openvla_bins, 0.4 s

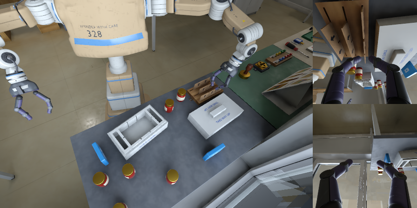R -510 42 651, 23 90 38, 90 -35 27, 60, tips 0 -39 146, 0 38 146. L 334 -104 851, -38 69 61, 51 71 -48, 18, tips 0 17 146, 0 -17 147. Base. Camera 741, 2 -57 -82

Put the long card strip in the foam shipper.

128 128 128 128 128 128 122 128 128 128 128 128 128 128 142 148 128 127 127 36 128 128 128 128 128 128 128 128 128
